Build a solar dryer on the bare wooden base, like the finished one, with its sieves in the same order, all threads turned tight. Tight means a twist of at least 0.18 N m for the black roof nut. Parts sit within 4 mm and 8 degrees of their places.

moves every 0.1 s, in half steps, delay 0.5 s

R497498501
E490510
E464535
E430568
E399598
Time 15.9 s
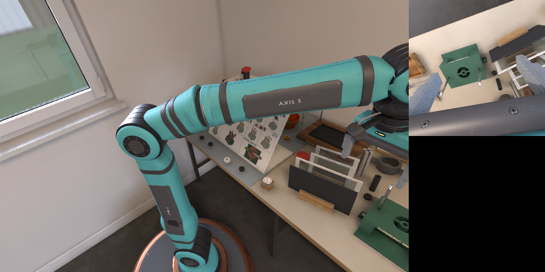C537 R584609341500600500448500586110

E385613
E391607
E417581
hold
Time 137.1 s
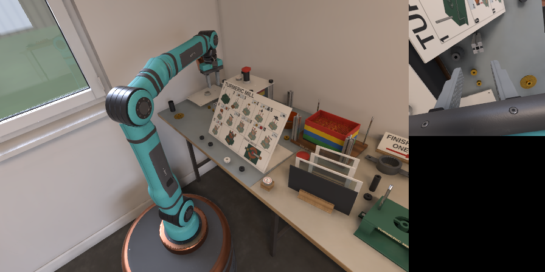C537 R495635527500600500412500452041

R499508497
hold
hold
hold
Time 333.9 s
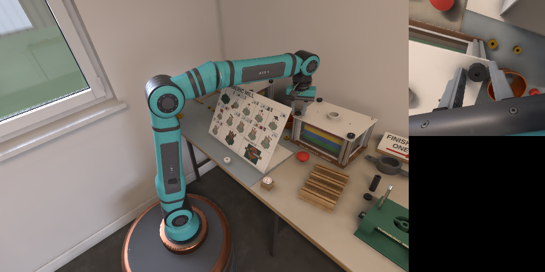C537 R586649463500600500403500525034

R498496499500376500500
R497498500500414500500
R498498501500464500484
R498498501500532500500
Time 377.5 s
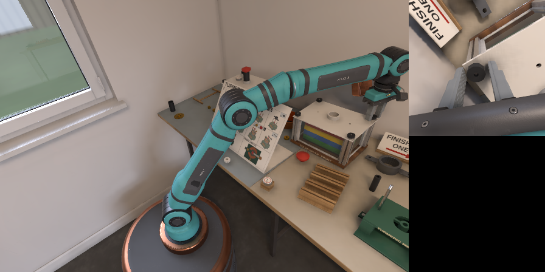C537 R652649440500600502412501453033

R496498501500534500500
R496498501500590502500
R498498500500626502500
R498496501501636502500
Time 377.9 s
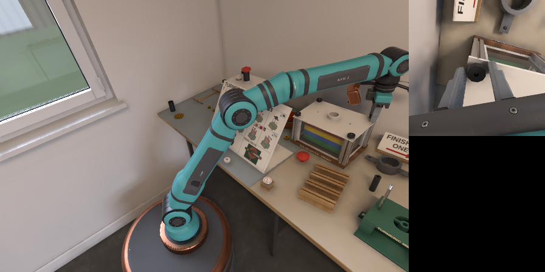C537 R652649440500600502474502404033

R497496499499638503500
R497496500500630503500
R496498500501590503500
R496498500500538500510
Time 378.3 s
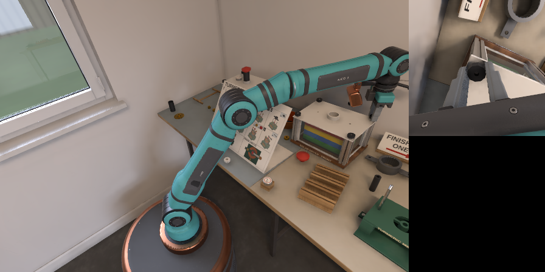C537 R652649440500600502454502411025

R496498499500466500509
R496498499500410498500
R498496500500374498500
R497496501499364497500
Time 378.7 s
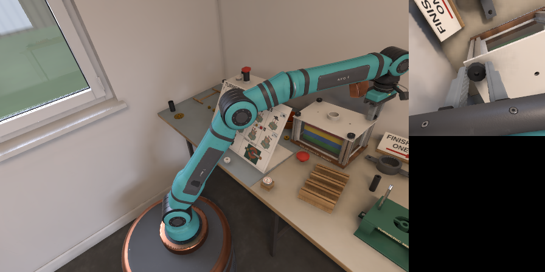C537 R652649440500600502404501473025

R497496501499364497500
R496496501499372499500
R497496502499410498500
R496496501499462498485
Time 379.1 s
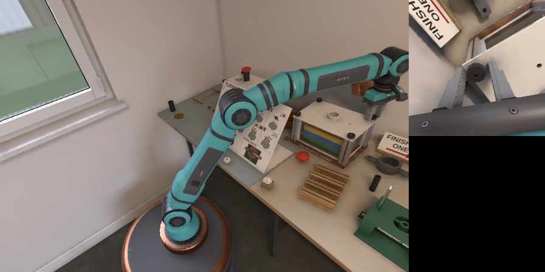C537 R652649440500600502412501453035

R498498500500534500500
R498498500500590502500
R498498500500624502500
R498496501501636502494
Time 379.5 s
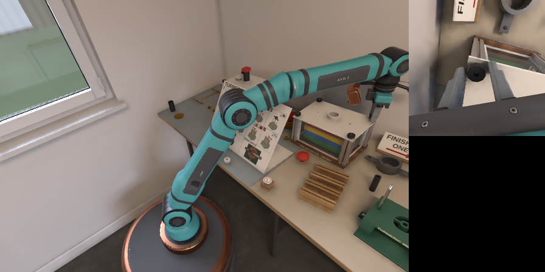C537 R652649440500600502473502404034

R497496499501636502500
R497496500500630503500
R496496500501590503500
hold
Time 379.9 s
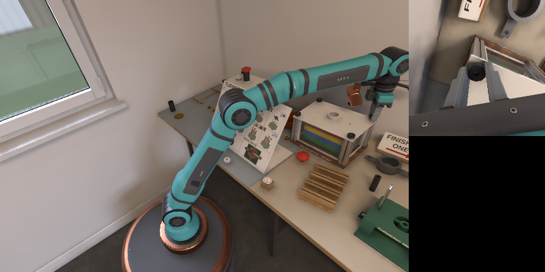C537 R652649440500600502453502412024

R496496499500512500500
hold
hold
R496496499500452500511
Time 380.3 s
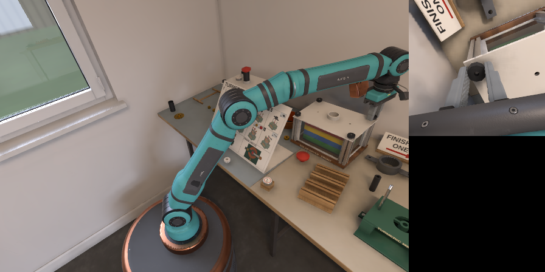C537 R652649440500600502404501473023

R496496499500406498500
R496496499498370498500
R497498501499364497500
R497498501499362497500
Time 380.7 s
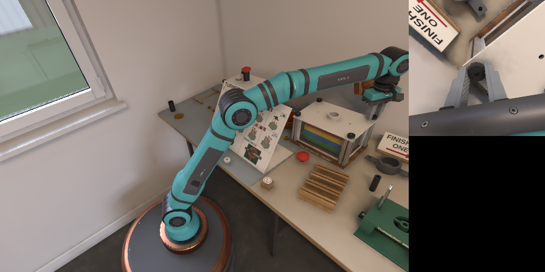C537 R652649440500600502401501485023

R499498501499370499500
R497496499499410498500
R496496501500462500484
R496498501500534500500
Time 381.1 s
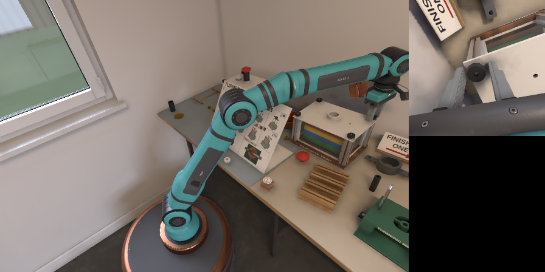C537 R652649440500600502423502436034

R496496501500590502500
R498498500500626502500
R498496501501636502500
R497496499499638503500
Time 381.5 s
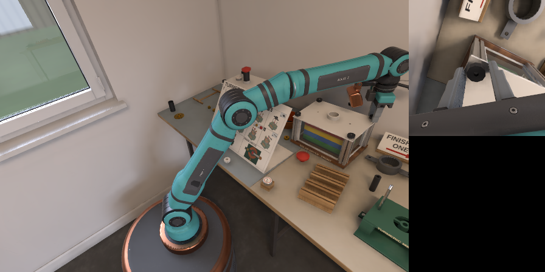C537 R652649440500600502483502402034

R497496500500630503500
R496498500501590503500
R496498500500538500510
R496498499500466500509
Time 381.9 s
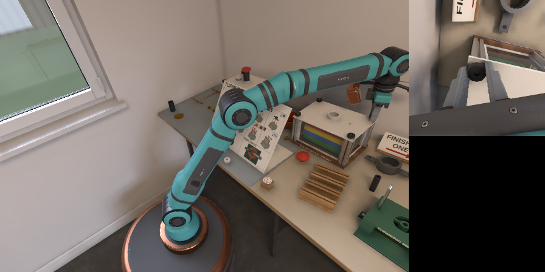C537 R652649440500600502436502423025

R496498499498410498500
R498496500499374498500
R497496501499364497500
R496496502499364497500
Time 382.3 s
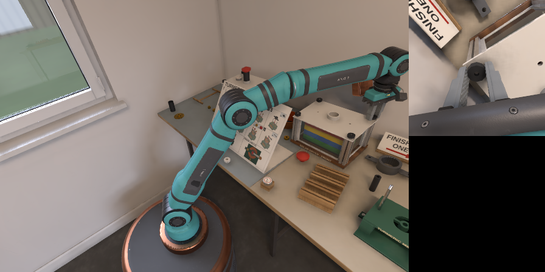C537 R652649440500600502402501482025

R496496501499372499500
R498496501499410498500
R498496501500462500485
R498498500500534502500
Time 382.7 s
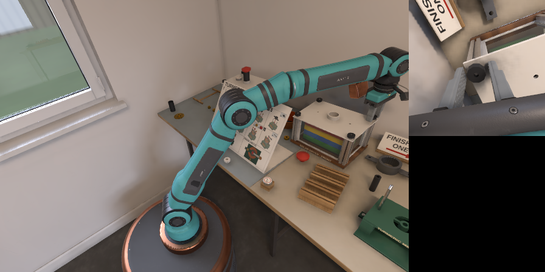C537 R652649440501600501424501436034

R496498501500590502500
R496498501500626502500
R498498501501636502494
R497496499501636502500
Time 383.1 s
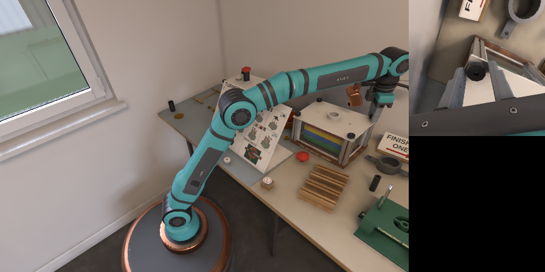C537 R652649440501600502482502402032

R497496500500628503500
R496498500501590503500
R496498500500538500511
R496498499500466500500
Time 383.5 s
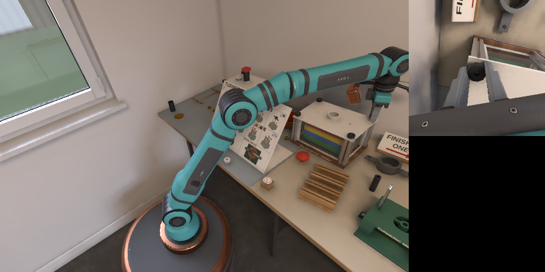C537 R652649440500600502436502423023

R496496499500410498500
R498496500500374498500
R497496501499364497500
R497496501498364499500
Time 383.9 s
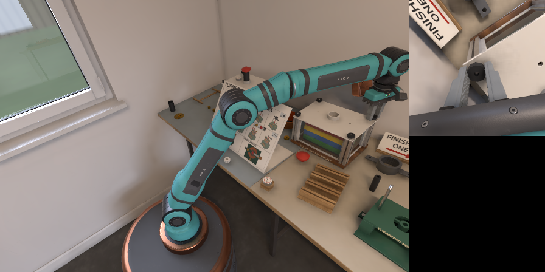C537 R652649440500600502402501482023

R497496503499372499500
R498498501499410498500
R496498501499462498484
R496498501500534500500
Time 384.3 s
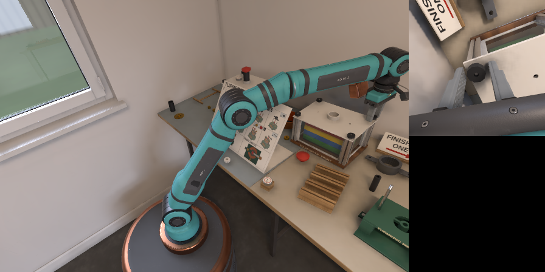C537 R652649440500600502424502435034

R496496501500590502500
R496496501500626502500
R496496500501636502500
R496496501501636502500
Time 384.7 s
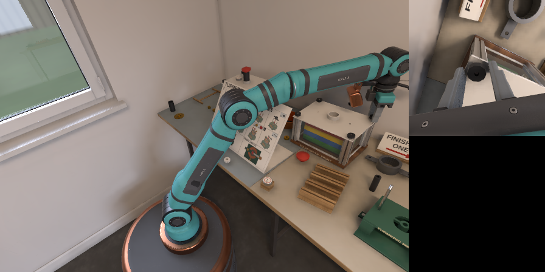C537 R652649440500600502482502402034

R497496500500630503500
R496496500501590503500
R496496500499538502510
R496496499500466500509
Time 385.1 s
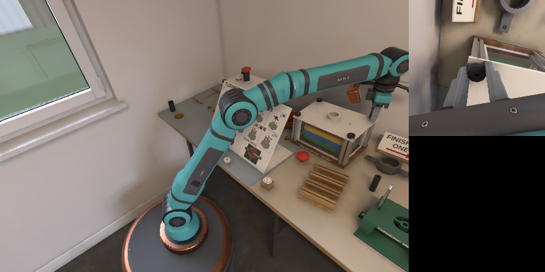C537 R652650440500600502436501423025

R496496499500410498500
R498496500500374498500
R497498501499364497500
R497498501498364499500
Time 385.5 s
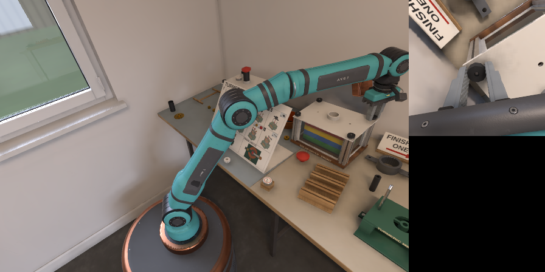C537 R652650440500600502402501482025

R497498503499372499500
R498496501499410498500
R498496501500462500485
R496496501500534500500
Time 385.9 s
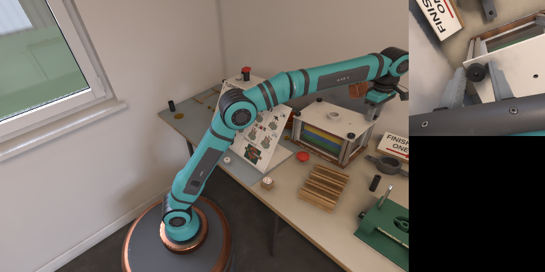C537 R652649440500600502424502435034

R496496501500590502500
R496496501500626502500
R498496501501636502494
R497496499501636502500
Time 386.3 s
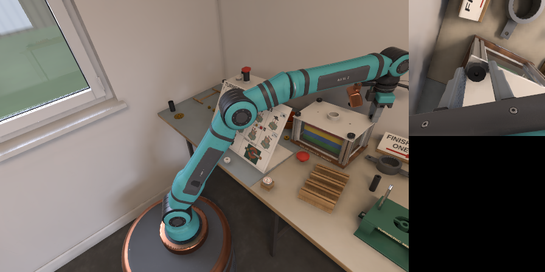C537 R652650440500600502482502402032

R497496500501628501500
R496496500502590501500
R496496499500538500510
R496496499500466500500
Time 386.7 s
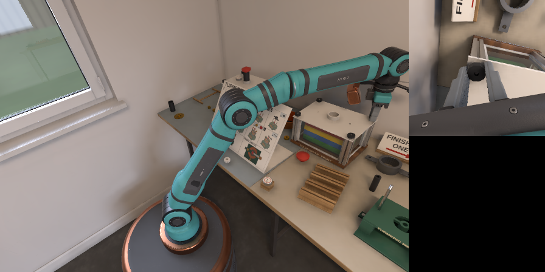C537 R652650440500600501436501423023

R496496499500410500500
R498498501500376498500
R497498501499364497500
R497498501499364497500
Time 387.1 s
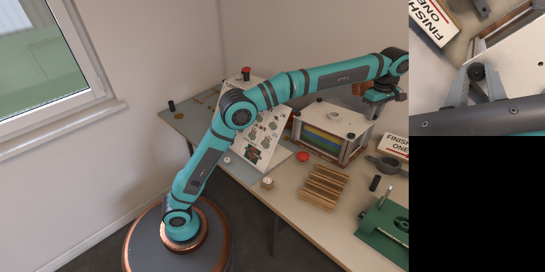C537 R652650440501600502402501482023

R497496500499370499500
R498496501499410498500
R498496501499454498500
hold
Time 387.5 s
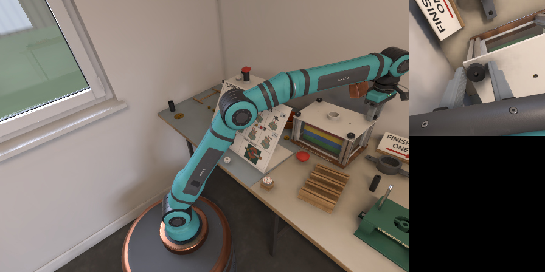C537 R652650440500600502423501436033

hold
hold
R496498501500548502485
R496496501500594502500
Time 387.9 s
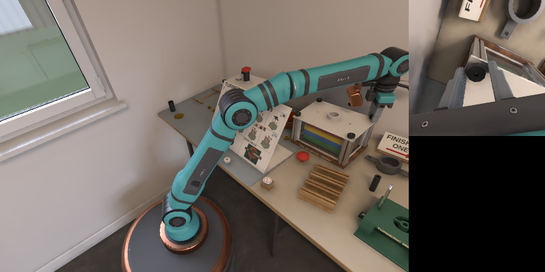C537 R652650440500600502483502402033

R496496501500630502500
R496496502501636502500
R497496499501636502500
R497496500500628503500
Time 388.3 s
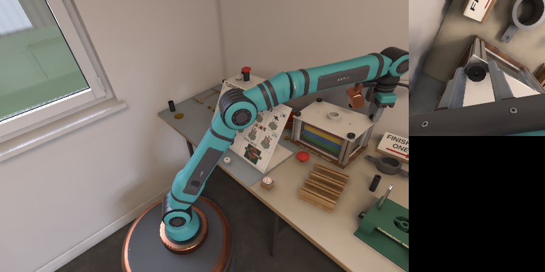C537 R652650440500600502484502401033

R496496500501590503500
R496496500499538502510
R496496499500466500509
R496498499500410498500
